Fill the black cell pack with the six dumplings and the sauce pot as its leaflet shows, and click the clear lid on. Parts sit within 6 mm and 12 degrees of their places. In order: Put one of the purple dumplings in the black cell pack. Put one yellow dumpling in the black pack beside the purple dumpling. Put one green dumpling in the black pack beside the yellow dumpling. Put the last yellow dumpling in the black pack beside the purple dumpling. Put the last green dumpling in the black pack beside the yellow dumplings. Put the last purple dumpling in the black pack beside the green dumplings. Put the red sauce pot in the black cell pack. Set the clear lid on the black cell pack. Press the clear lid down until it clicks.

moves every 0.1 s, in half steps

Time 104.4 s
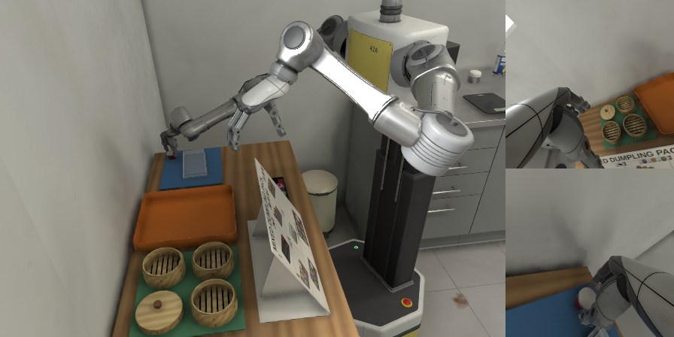C533 R393718630499600502430498572024t514523634i517579636m506547580r489544571e497652633 L495608453500600500592500538104t509510633i525388635m507387635r489387631e585597418

Rt501509498i501491498m500500497r500500497
Rt501512498i501489498
Rt501511498m500500496r500500497
R504486501t501511498i501489498m500500497r500500497
R504468501t501511498m500500497r500500497
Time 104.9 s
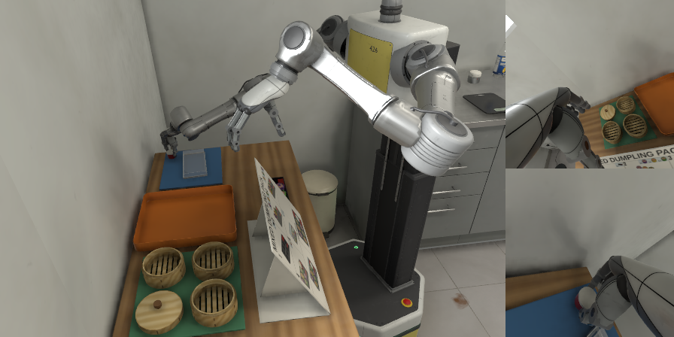C533 R393717630499600502430498572020t514525634i517577635m507547575r489544566e497652634 L495608453500600500592500538104t509510633i525388635m507387635r489387631e585597418

R510446497t501511498m500500497r500500497
R520424491500498500500t501511498m500500497r500501497
R542424480500490500500t501511498m500500497r500501497e517504553
R569442465500480500500t501511498m500500497r500501497
R588464455499474498500t501511498m500500497r500501498
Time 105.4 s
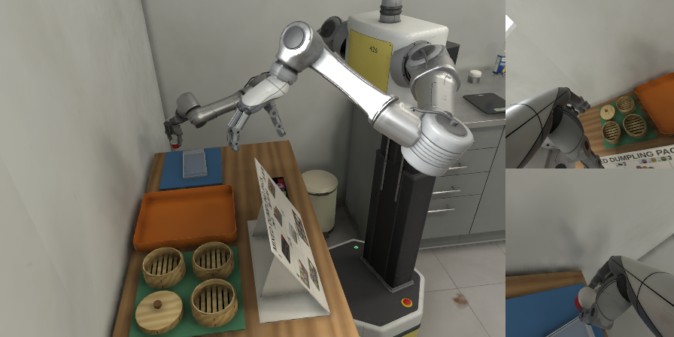C533 R404701624497600502424497565020t514525634i517577635m507547570r489545561e503654647 L495608453500600500592500538104t509510633i525388635m507387635r489387631e585597418

R597480450499472498500t501511498m500501498
R599490447499470498500t501511498m500501498r500502499
R599496447499470496500t501511498m500501499e544522538
R599500447499470496500t500511498e541518535
R599502447499470496500t500511498e541518529
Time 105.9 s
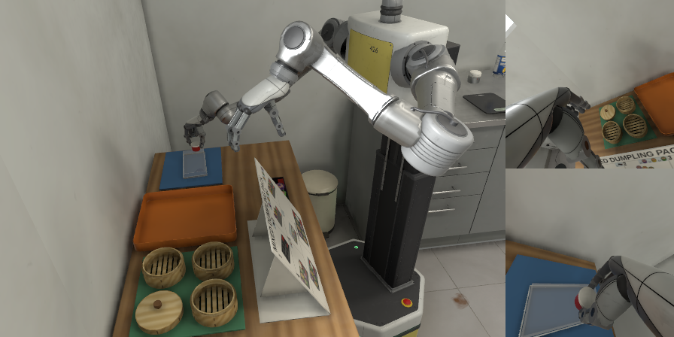C533 R429699610497600501409497542021t514525634i517577635m507548568r489547560e517661659 L495608453500600500592500538104t509510633i525388635m507387635r489387631e585598418

R599500449499470498500t500511498e540516525
R599500449499468498500t500511498
R599500447499468498500t500511497
R599500447499470496500t500511497
R599500447499470496500t500511498
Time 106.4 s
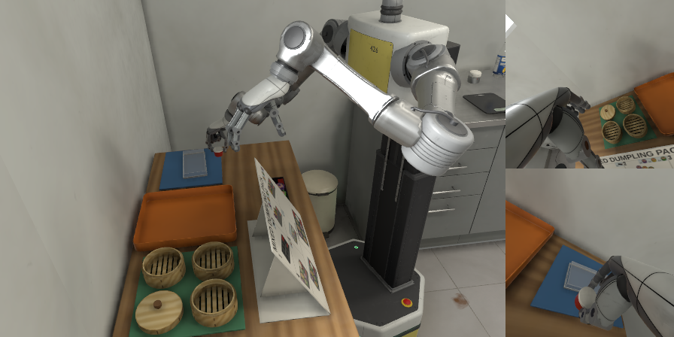C533 R454699596497600500401497516021t515526634i517577635m507548568r489547560e528665665 L495608453500600500592500538104t509510633i525388635m507387635r489387631e585597418

R599502447499470498500t500511498e526510510
R599500447499470498500t500511498
R599500449499468498500t500511498
R599500447499468498500t500511498
R599502447499470498500t500511498
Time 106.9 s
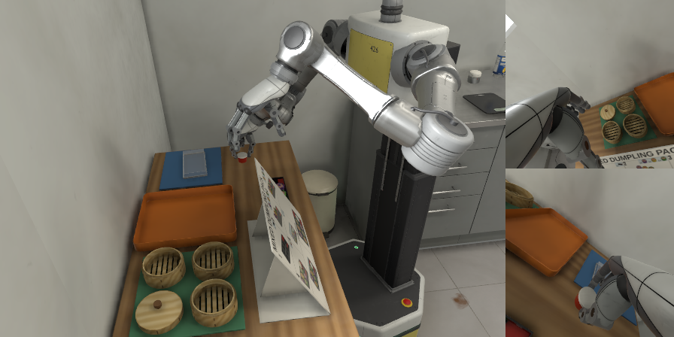C533 R479699582497600500401497488021t514526634i517577635m507548568r489547560e535669667 L495608453500600500592500538104t509510633i525388635m507387635r489387631e585597418

R599504447499470498500t500511498e517514493
R599508447499468498500t500511498e516514491
R594518451499472498500t500511498e521518487
R587532455499478498500t500511498e528522483
R565538467499486498500t500511498e527520487
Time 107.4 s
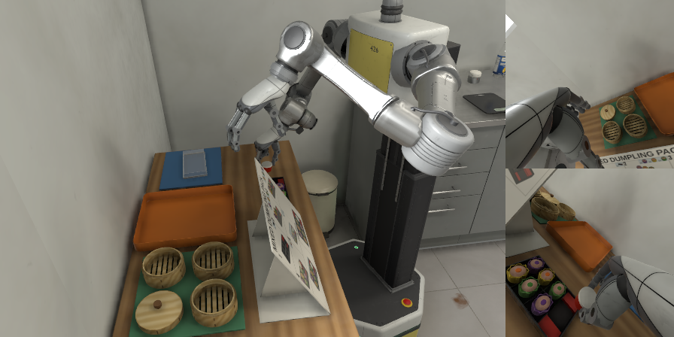C533 R503704569498600500406498466021t514526634i517577635m507548568r489547560e541674664 L495608453500600500592500538104t509510633i525388635m507387635r489387631e585597418

R536538482499492498500t500511498e520512496
R515530495t500511498
R506516500t500511498
Rt500511498
Rt500511498
Rt500511498
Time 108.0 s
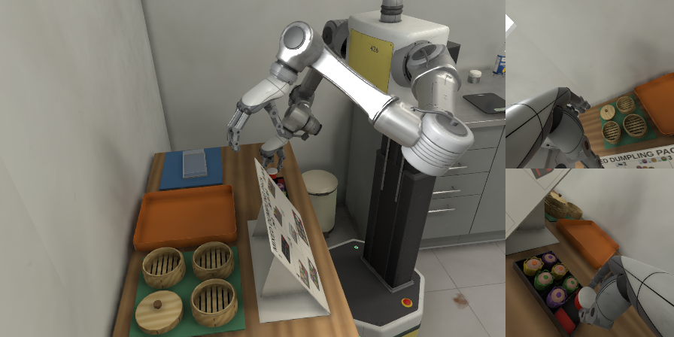C533 R506709568498600500407498464021t514526634i517577635m507548568r489547560e545676663 L495608453500600500592500538104t509510633i525388635m507387635r489387631e585598418

Rt500511498
Rt500511498
Rt500511498
Rt500511498
Rt500511498
Rt500511498
Rt500511498
Rt500511498
R501500502t500511498
Rt500511497
Rt500511497
Rt500511498
Rt500511498
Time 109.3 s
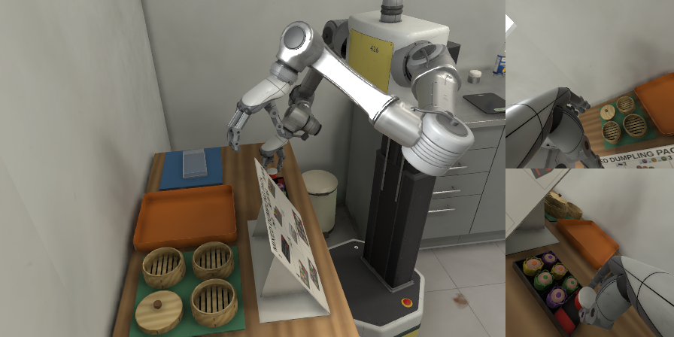C533 R506709568498600500407498464021t514526634i517577635m507548568r489547560e545676663 L495608453500600500592500538104t509510633i525388635m507387635r489387631e585598418

R501502502t499511498
R501518504t500511498
R501532504498500501500t499511498
R503536503t499511498
R503532503t499511498
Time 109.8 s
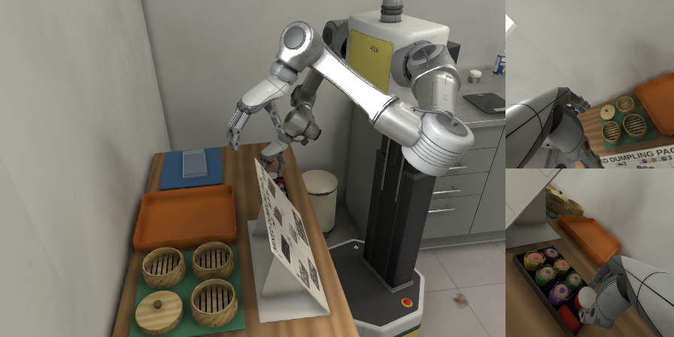C533 R506716568498600499407498464021t514526634i517577635m507548568r489547560e547676664 L495608453500600500592500538104t509510633i525388635m507387635r489387631e585598418

R503528503t499511498
R503522501t499511498
Rt499511498
Rt499511498
R501500502t499511498
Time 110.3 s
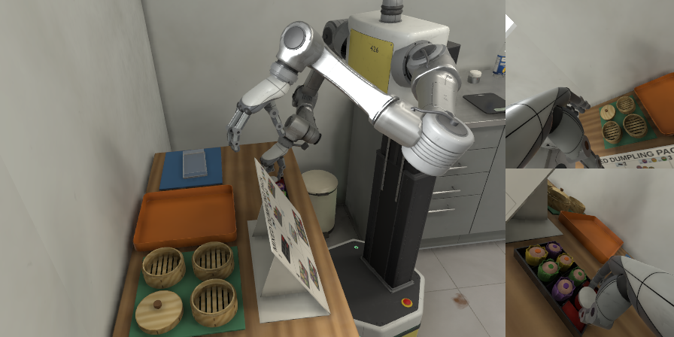C533 R506719568498600499407498463021t514526634i517577635m507548568r489547560e549676664 L495608453500600500592500538104t509510633i525388635m507387635r489387631e585598418

Rt499511497
Rt500508498i501492498
Rt500503500i500497500
R503496501t500500501i500501500
Rt500499500
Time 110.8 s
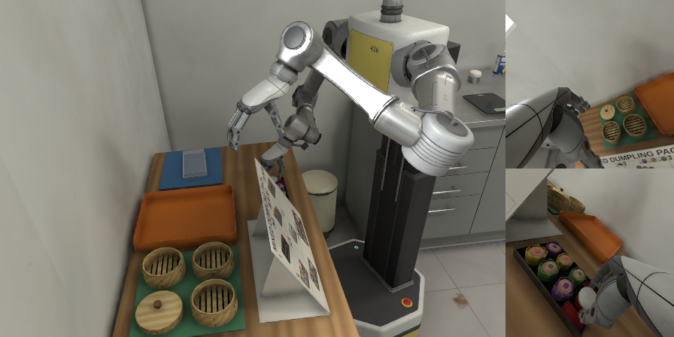C533 R506719568498600499407498464023t514524635i517578635m507548568r489547560e549676665 L495608453500600500592500538104t509510633i525388635m507387635r489387631e585598418

Ri500501500
Rt500499499
Rt500498500i500503500
Rt499497500i500503500
hold
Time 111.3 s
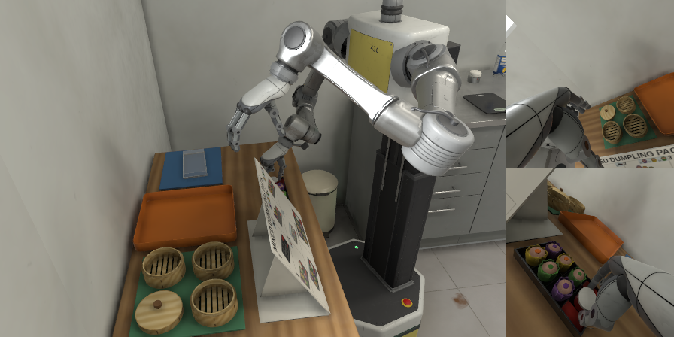C533 R506719568498600499407498464028t514521634i517582635m507548568r489547560e549676665 L495608453500600500592500538104t509510633i525388635m507387635r489387631e585598418

Rt500498500m500499505r500498504
R501496502m500499506r500499505e487496500
R501480502m500500506r500499506
R499458503m500500507r500499506
R489434506m500500506
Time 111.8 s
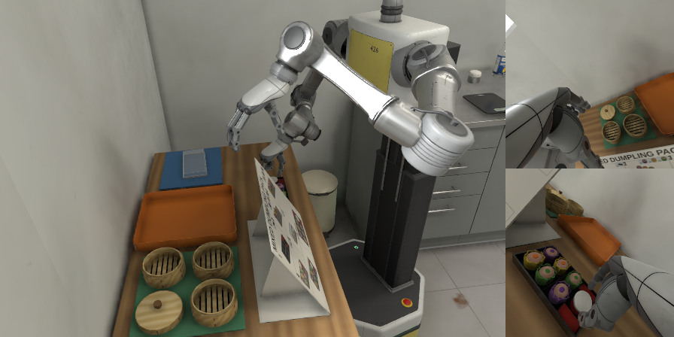C533 R505713568498600499407498464028t514520634i517582635m507547577r489545568e547676665 L495608453500600500592500538104t509510633i525388635m507387635r489387631e585598418

R475420512500502500500r500498504
R448428527502504499500e449472510
R422450540502506499500m500500501e444460522
R408470546502506499500e451456530
R402484548500508500500e459458530
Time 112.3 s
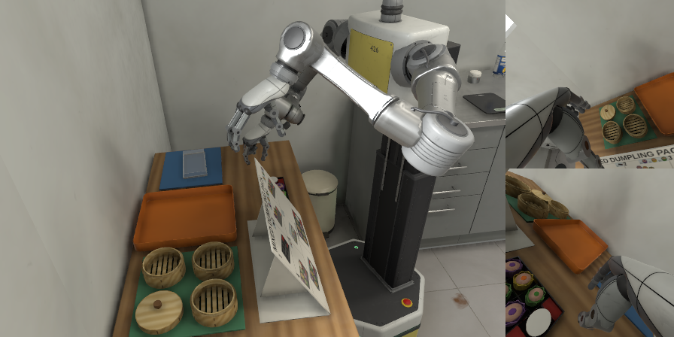C533 R487700577499600500405499467029t514520634i517582635m507547580r489543571e536668669 L495608453500600500592500538104t509510633i525388635m507387635r489387631e585597418

R402492548500508500500
R403494550500508500500
R403496550500508500500
R402498548501508502500
R402498548501506502500
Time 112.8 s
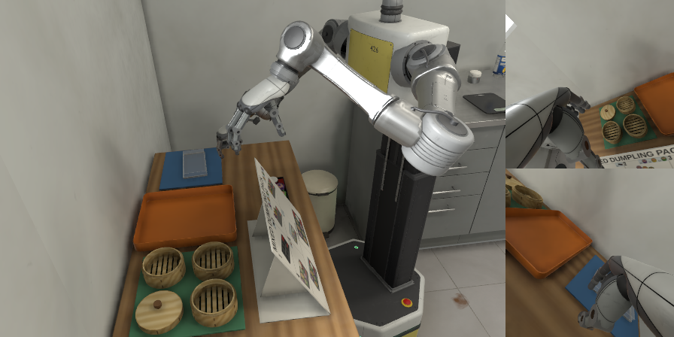C533 R461700590500600500403500474029t514520634i517582635m507547580r489543571e528658675 L495608453500600500592500538104t509510633i525388635m507387635r489387631e585597418

R404498548501506502500e467468508
R404498548498508501500e465470503
R403500550500508500500e467474496
R403504550501508502500e467478490
R406508547501508502500
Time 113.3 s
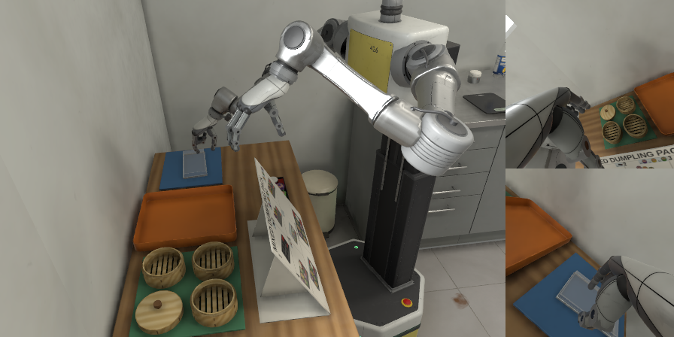C533 R435700603501600500402501480029t514520634i517582635m507547580r489543571e519650676 L495608453500600500592500538104t509510633i525388635m507387635r489387631e585597418

R413522543501506502500
R424534537501506502500
R453540523
R480536511
R499522503
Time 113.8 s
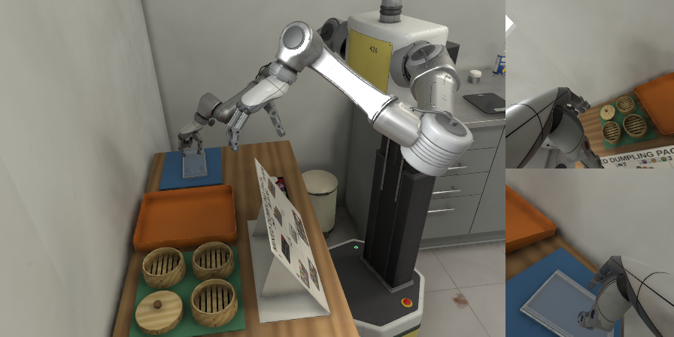C533 R420709609501600500401501484029t514520634i517582635m507547580r489543571e514650670 L495608453500600500592500538104t509510633i525388635m507387635r489387631e585598418

R504510501
hold
R502500499
hold
hold
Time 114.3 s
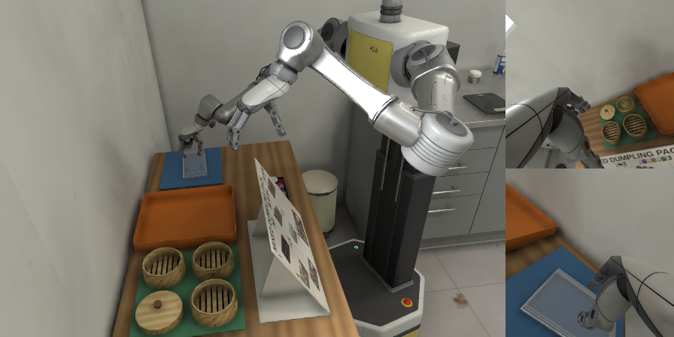C533 R421710609500600500401500484029t514520634i517582635m507547580r489543571e515651670 L495608453500600500592500538104t509510633i525388635m507387635r489387631e585598418

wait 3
R504496499
hold
hold
R503498501
hold
Rt500499500i500501500
Rt499493501i501509502m499501512r500499505
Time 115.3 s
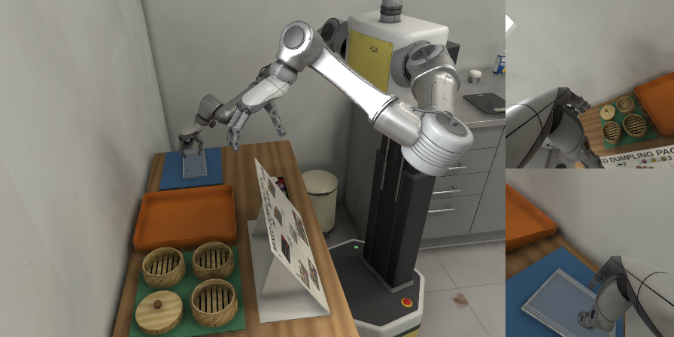C533 R421709609500600500401500484029t514520634i517582635m507547580r489543571e515651670 L495608453500600500592500538104t509510633i525388635m507387635r489387631e585598418

Rt497482502i504520502m499510534r499502528
Rt496475499i507525499m498540549r498524552
Rt497479497i505517497m501561538r497562550
Ri504509498m501552517r500560528
Ri502504499m501523502r502541505
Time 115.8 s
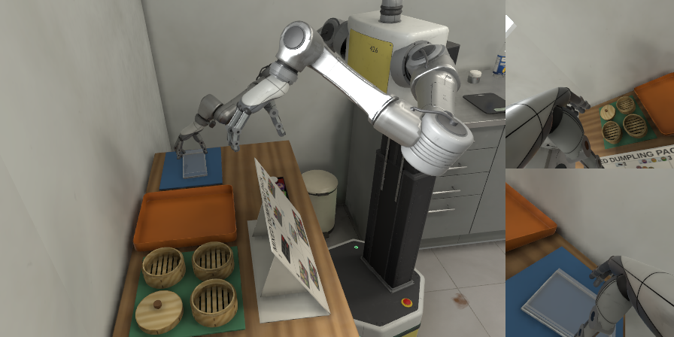C533 R421709609500600500401500484100t509492633i524611635m506604635r487596633e515651670 L495608453500600500592500538104t509510633i525388635m507387635r489387631e585598418

Rm500508500r502517498
Rm500503500
R503506501
R503520503r500501500
R504532505500502500500
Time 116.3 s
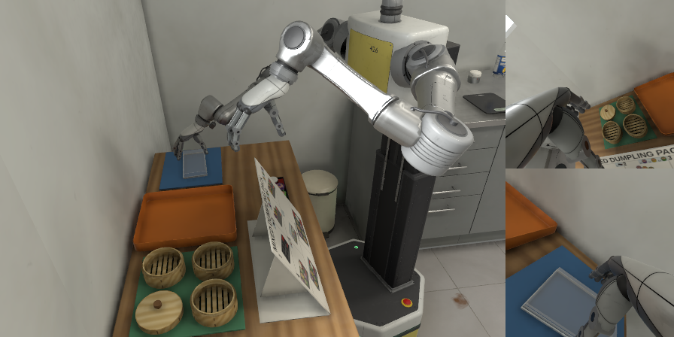C533 R421711609500600500401500484104t509490633i525610636m506612635r489613631e515652670 L495608453500600500592500538104t509510633i525388635m507387635r489387631e585598418

R503536503
R504532499
R504524499
R502514499
hold
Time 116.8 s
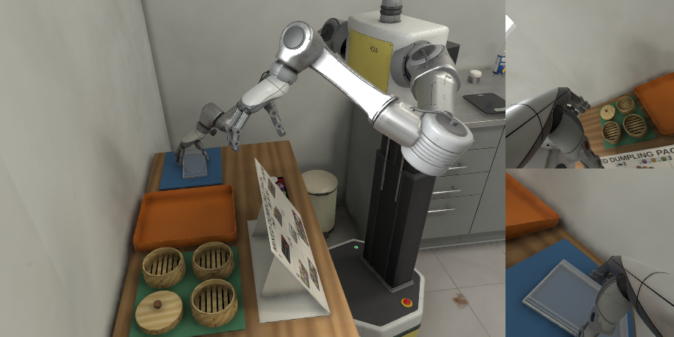C533 R421719610500600500401500485104t509490633i525610636m506612635r489613631e516655667 L495608453500600500592500538104t509510633i525388635m507387635r489387631e585598418

hold
hold
Rt501507501i500499500m500496500r500496500
R503498501t501508501i500497500m500495500r500494500
Ri500499499m500495500r500494500
Rt500501500i501505498m500495500r500494500
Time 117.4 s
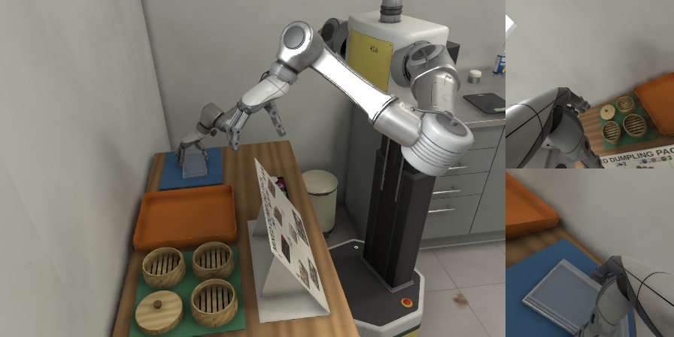C533 R421719610500600500401500485096t509495633i524606637m506607635r489607631e517655667 L495608453500600500592500538104t509510633i525388635m507387635r489387631e585598418

Rm500495500r500494500
Rm500495500r500494500
Rm500495500r500499500
Rt500505501i500504499m501500500
Rt501510502i500502500m501500500
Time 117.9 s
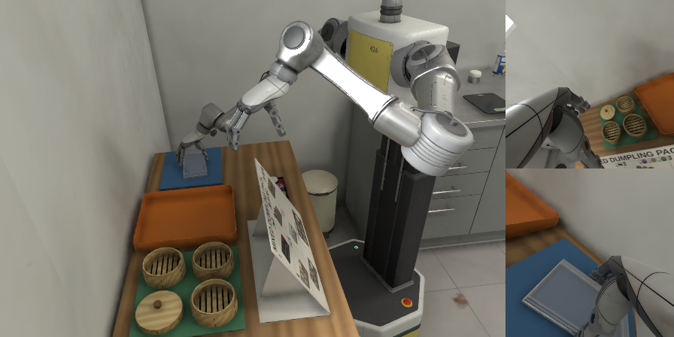C533 R421719610500600500401500485096t509494633i525609636m507603635r489603631e517655667 L495608453500600500592500538104t509510633i525388635m507387635r489387631e585598418

Rt501511502i499500500m500499500r500499500
R502488499t500509501i500498500m500496500r500497501
R502468499t500507501
R508444498t500506501
R518422490t499506501i500501500r500498500e490470522
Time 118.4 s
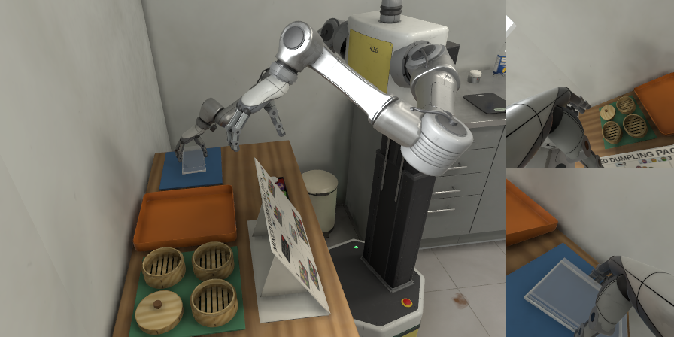C533 R422711609500600500401500485092t510498634i525607636m507604635r489603631e516653669 L495608453500600500592500538104t509510633i525388635m507387635r489387631e585598418

R538422475t499506500e494476521
R562436457500502500500t499506500e504494511
R581460445t499506500e513512500
R589476438t499507501i500498501m500495501r500497500e516522491
R592488435499502498500t499507501m500494500e515530482
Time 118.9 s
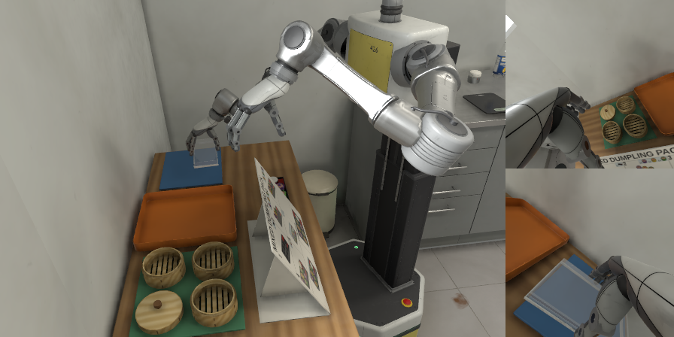C533 R440699597499600500401499486091t510498634i525607636m507603636r489603631e519653672 L495608453500600500592500538104t509510633i525388635m507387635r489387631e585597418

R593496437t499507501
R593500437t499507501
R593500437502502499500t499507501r500497501
R595500436t499507501
R594498434499502498500t499507500e513540454
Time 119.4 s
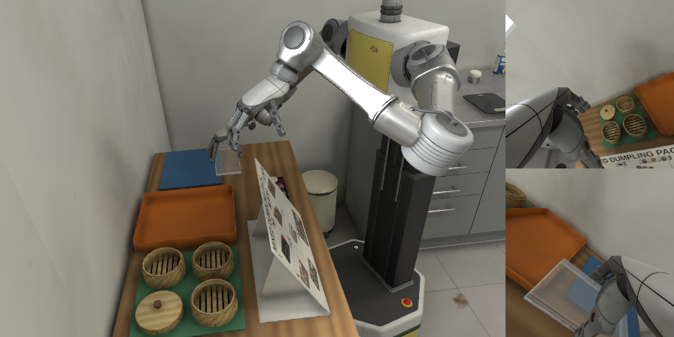C533 R463699580499600500401499488090t510498634i525606637m507602635r489602632e524663665 L495608453500600500592500538104t509510633i525388635m507387635r489387631e585597418

R592498435499502498500t499507500r500498500e511538450
R593500437t499507501r500499500e513540443
R593500437500502500500t499507501e518542438
R593500437t499507501e520540433
R593502437499502498500t498507501r501498500e522538430
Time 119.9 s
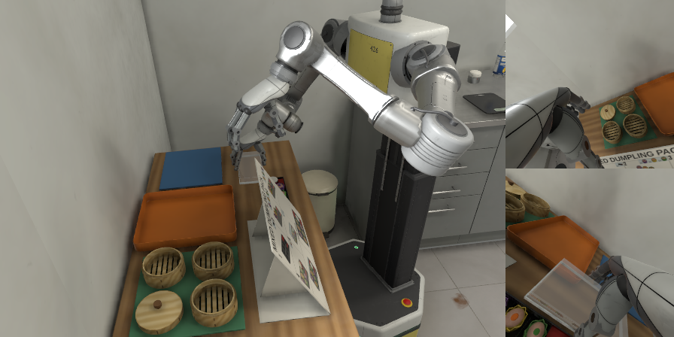C533 R487699563499600500400499490090t510498634i525606637m507602635r489603631e529674651 L495608453500600500592500538104t509510633i525388635m507387635r489387631e585597418

R593506437t498507500e525538427
R588516440t498507500e531534431
R581528445502502499500t498507500e534530441
R562534459t498507501r500498500
R535536478t498507501
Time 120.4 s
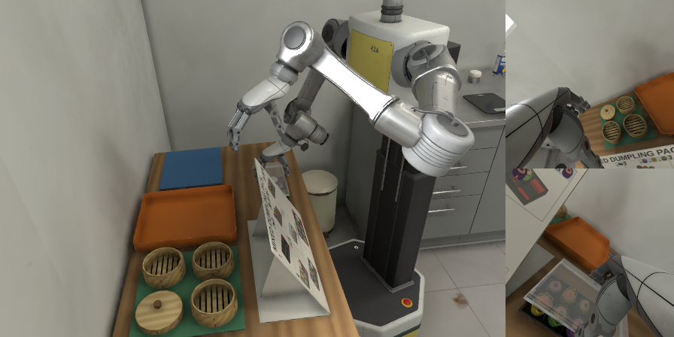C533 R507705549499600501400499492090t510498634i525606637m507602635r489602631e537682636 L495608452500600500592500538104t509510633i525388635m507387635r489387631e585597418

R515528493t498507501
R504516501t498507501
R503504501497500499500t498507501
Rt498507500
Rt498507500
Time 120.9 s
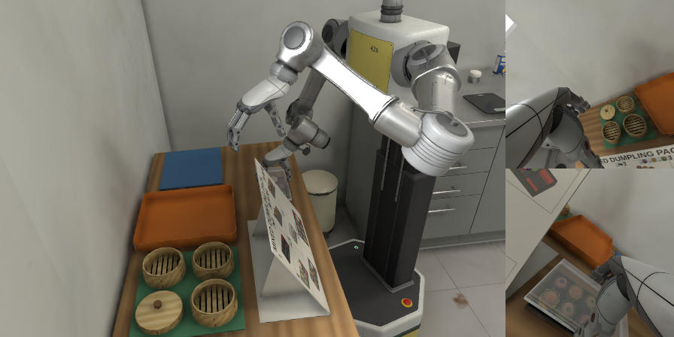C533 R508709549500600500400500492090t510498634i525606637m507602635r489602631e540683635 L495608453500600500592500538104t509510633i525388635m507387635r489387631e585597418

Rt498507500
Rt498507501
Rt498507501
Rt498507501
Rt498507500
Rt498507500
Rt498507500
R501500504t498507501
R499500504t498507501
R499500504t498507501
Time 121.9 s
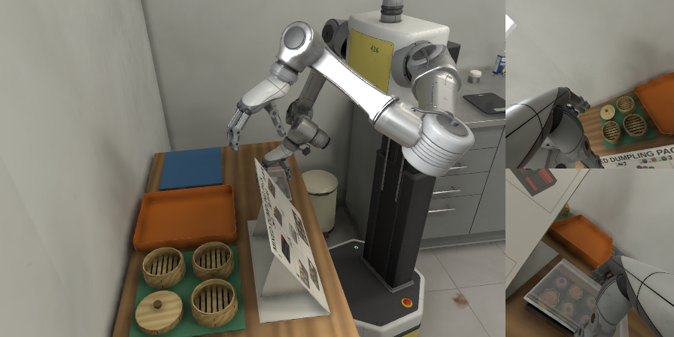C533 R507709549500600500400500492090t510498634i525606637m507602635r489602631e540683636 L495608452500600500592500538104t509510633i525388635m507387635r489387631e585597418

Rt498507501
Rt498507501
Rt498507500
R501500502t498507500
R495510504501498496500t498507500
R489522504501498491500t498507501
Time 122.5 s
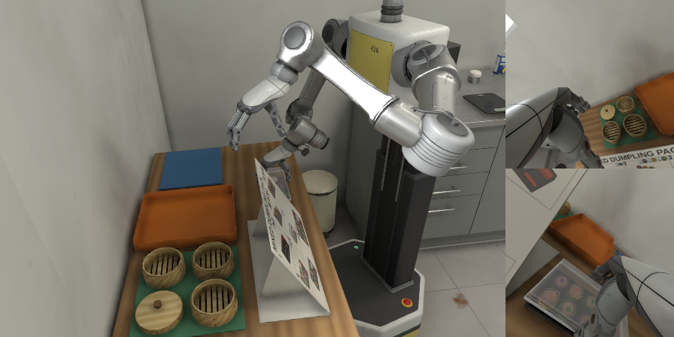C533 R507711549502600500400502491090t510498633i525606637m507602635r489602631e540683636 L495608452500600500592500538104t509510633i525388635m507387635r489387631e585597418

R490528503502500493500t497507501
R497526503t497507501
R501520504t498508501e496498506
R503514503t498508501
R505506503t498509501
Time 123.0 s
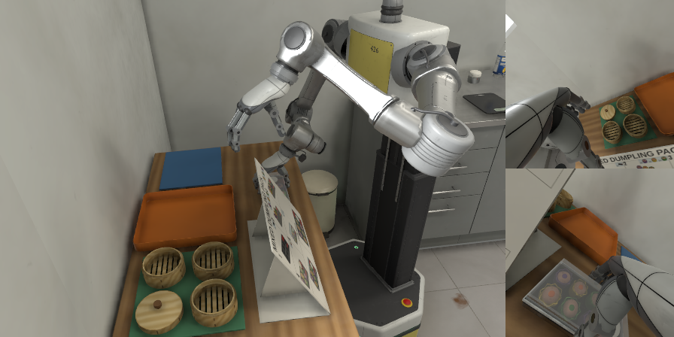C533 R506716549504600501400504491093t510496633i525607637m507603635r489603631e539683637 L495608453500600500592500538104t509510633i525388635m507387635r489387631e585598418

R507502502t498509501
R509500503t498509501
R509500503t498509501
R509502503499500504500t498509501
R507504502499498509500t498509501
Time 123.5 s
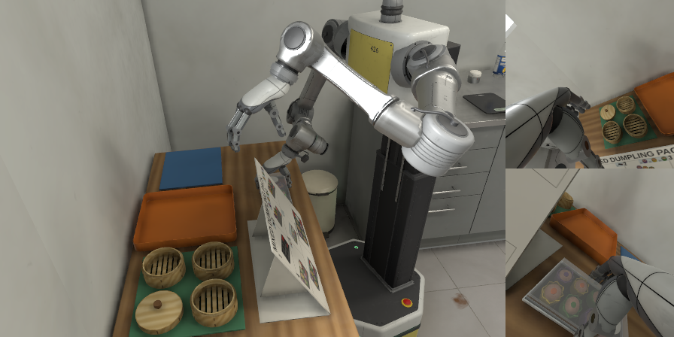C533 R508717550501600501400502491093t510496633i525607637m507604635r489604631e541683638 L495608452500600500592500538104t509510633i525388635m507387635r489387631e585598418

R505502503t498509501
Rt498509501
Rt498509501
Rt498509501
Rt498507501m500496500r500498500
Rt499502500m500499500r500499500
Rt500499500i500501500m500501500r500501500
R501496502
R501494502m500501500r500501500
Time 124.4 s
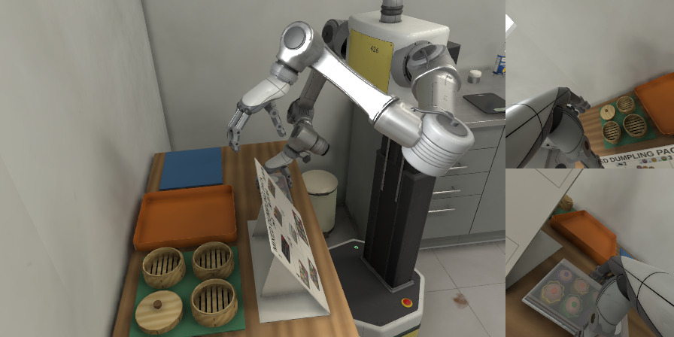C533 R508717550500600501400500490096t509494633i525607636m507605635r489605631e541683638 L495608453500600500592500538104t509510633i525388635m507387635r489387631e585598418

R503486501t500499500m500501500r500501500
R503478501t500497500m500503500r500503500
R501472502t499494499i500502499m500507500r500507500
R501472504t499497500i500504499r500507500
R501482504m500504500
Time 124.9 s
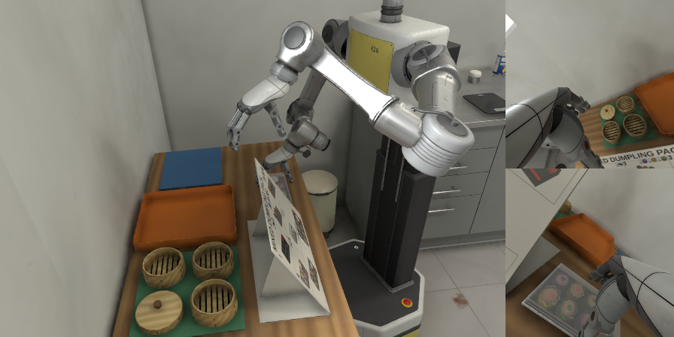C533 R508711550500600500400500490104t509488632i525608636m507612635r489612631e541683637 L495608452500600500592500538104t509510633i525388635m507387635r489387631e585598418

R501492502i500505498
Ri500503499r499501500
hold
Rt501504501i500502499m500498500r500498500
Rt501508501i500497500m500494500r500494500
R501502502t502510501i500494500m500491500r500491500
